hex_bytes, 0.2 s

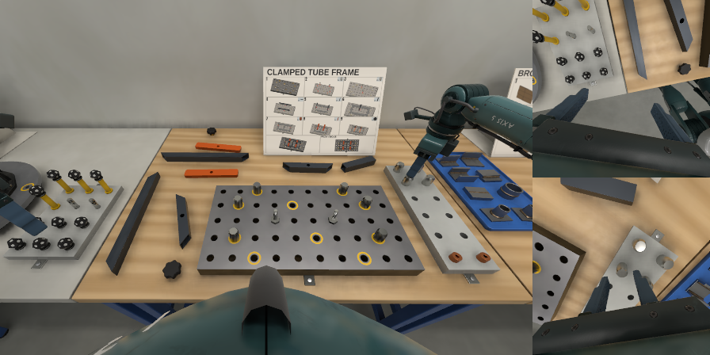R 435 412 449, -1 100 0, 71 1 70, 42. L -431 297 209, 0 100 0, 90 0 -44, 110. Base. Head 0 45. Camera 1351, 0 71 71, 100 0 0

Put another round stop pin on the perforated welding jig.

80580D8508008008009EA800800800800800800000800800800800800
